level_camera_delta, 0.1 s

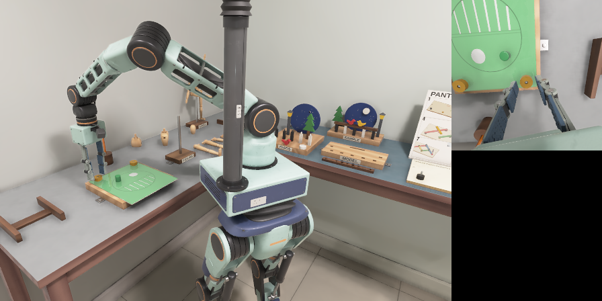R -462 489 927, -1 100 0, -41 0 -91, 43. Base. Camera 1438, 0 40 92, 100 -1 0

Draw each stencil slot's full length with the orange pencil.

R498459512500490500491
